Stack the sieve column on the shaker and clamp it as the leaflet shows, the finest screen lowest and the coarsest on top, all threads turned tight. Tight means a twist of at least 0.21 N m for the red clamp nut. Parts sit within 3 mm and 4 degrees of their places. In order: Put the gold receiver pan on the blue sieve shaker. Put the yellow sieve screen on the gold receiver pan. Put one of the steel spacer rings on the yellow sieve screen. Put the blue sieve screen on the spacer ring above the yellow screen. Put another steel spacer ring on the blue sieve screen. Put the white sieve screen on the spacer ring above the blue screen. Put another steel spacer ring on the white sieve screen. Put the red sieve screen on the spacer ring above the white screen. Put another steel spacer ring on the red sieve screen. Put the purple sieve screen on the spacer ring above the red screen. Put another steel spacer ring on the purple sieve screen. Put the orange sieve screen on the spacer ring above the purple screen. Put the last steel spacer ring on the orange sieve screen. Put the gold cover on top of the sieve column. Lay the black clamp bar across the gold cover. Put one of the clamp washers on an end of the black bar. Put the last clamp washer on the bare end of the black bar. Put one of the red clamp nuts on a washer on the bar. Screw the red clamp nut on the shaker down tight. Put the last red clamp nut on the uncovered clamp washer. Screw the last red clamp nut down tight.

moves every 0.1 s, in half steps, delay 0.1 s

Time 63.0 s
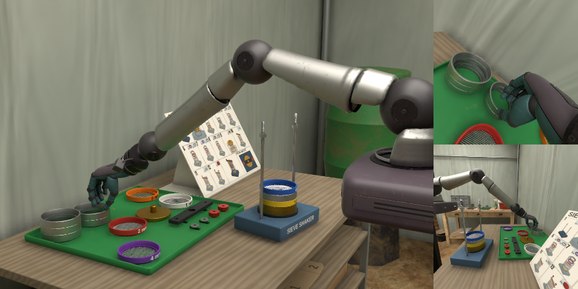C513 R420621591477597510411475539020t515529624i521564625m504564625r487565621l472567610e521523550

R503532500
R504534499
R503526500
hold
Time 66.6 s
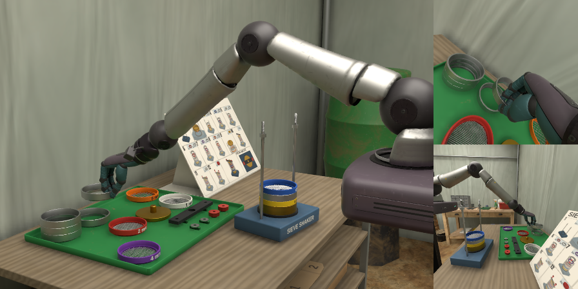C513 R431611594476597511411474539000t515538624i521555626m504552624r487553622l472551610e525508548

R629432526498494501500
R632434524
R637436523500494500500t499511496
R639440519500494500500
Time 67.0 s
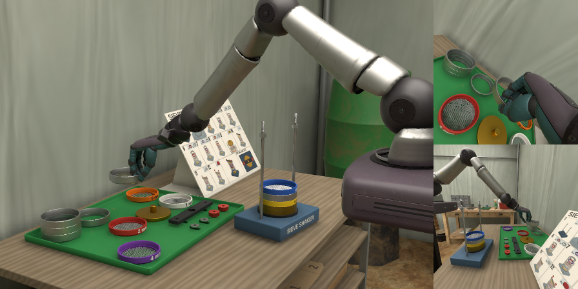C513 R451600598475596510411473536000t515538624i521555626m504552624r487553622l472551610e537493550

R640444518500492500500
R642450514
R644458510500492500500
R645464504499492498500
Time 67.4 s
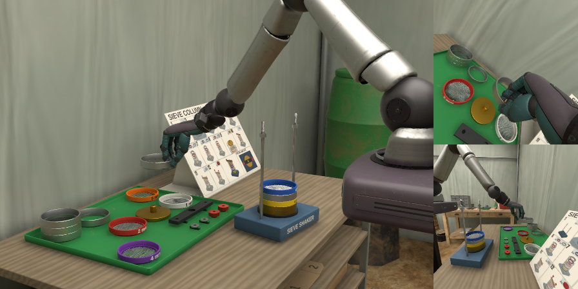C513 R470593601475596510410473534000t515538624i521555626m504552624r487553622l472551610e547483551

R648474502499492498500
R648482497
R650492493498494501500
R649500489498492501500
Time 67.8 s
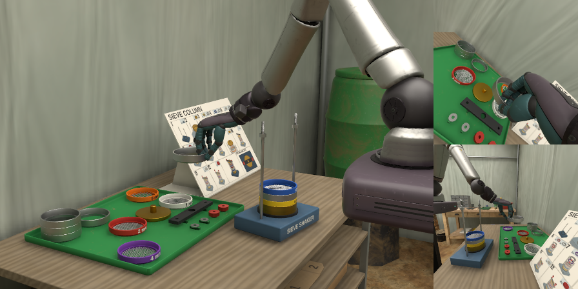C513 R493589601475596509408473530000t515538624i521555626m504552624r487553622l472551610e560475551

R650508483
R646516478500492500500
R645522474500494500500
R643530471500494500500
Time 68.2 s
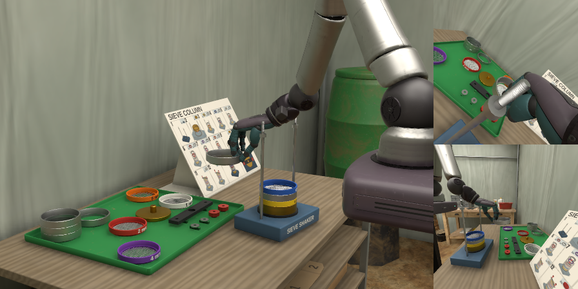C513 R519591599474596508407473526000t515538624i521555626m504552624r487553622l472551610e571471552

R639536466500494500500
R634540465
R617540466498496501500t498510497
R599536469
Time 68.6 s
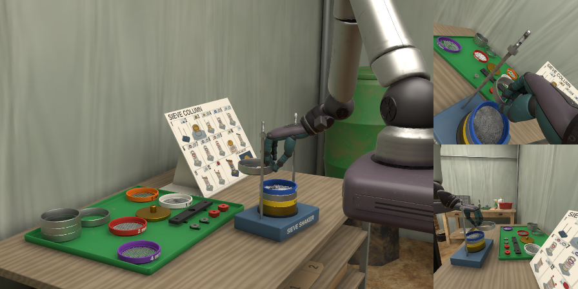C513 R541597594474596507407473524000t515538624i521555626m504552624r487553622l472551610e578472557

R572530476
R548522481
R526514488
R512506493
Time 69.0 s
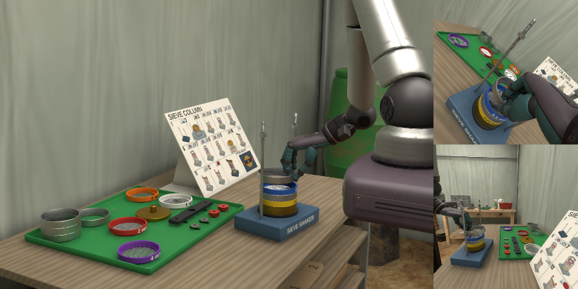C513 R550601590473596506407472523000t515538625i521555626m504552624r487553622l472551610e581475561

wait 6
R499500498
hold
hold
hold
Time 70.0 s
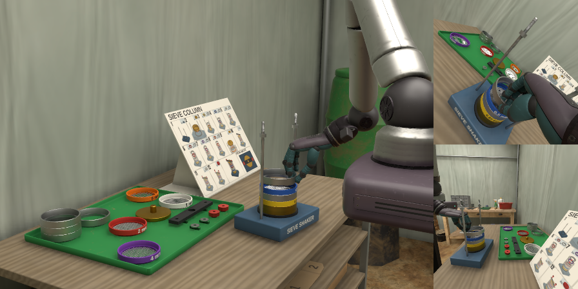C513 R550602590473596506407473523000t515538625i521555626m504552624r487553622l472551610e581476562

R502502496
R504506495499500498500
R504510495
R503514498
R502514499
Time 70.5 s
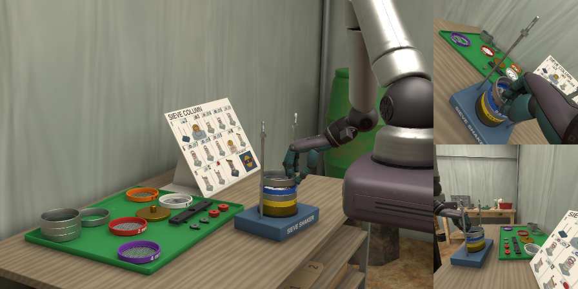C513 R551603590474596506407473524000t515538625i521555626m504552624r487553622l472551610e581476562

R502512499
hold
hold
R500500497
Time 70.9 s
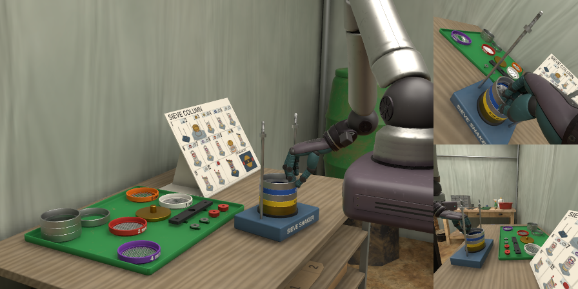C513 R551605590474596506407474524000t515538625i521555626m504552624r487553622l472551610e581478564

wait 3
R502500499t498508497i500495498
Rt499503499i500498499r500499499
Rt500499500i500501500m500501500r500501500l500501500
Rt500497500i500503500m500504500r500503500l500504500
Rt500495500i500505500m500506500r500505500l500506500
Rt500492500i500508500m500508501r500510500l500511500
